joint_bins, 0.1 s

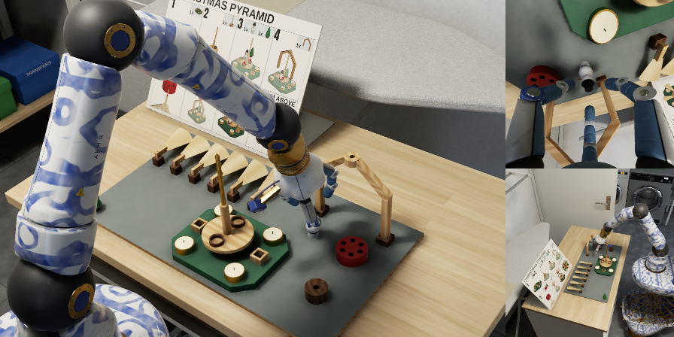R joints 2 27 -24 117 49 23 -96, 528 -159 87, 39 -3 -92, 79 53 31, 53, tips 0 -34 147, 30 18 147, -30 17 147. Torso joints 503. Base. Camera -375 -594 959, 67 41 -61, 47 -88 -8

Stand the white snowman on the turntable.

139 134 140 128 137 122 111 75 128 124 127 132 130 127 125 130 127 128 128 128 128
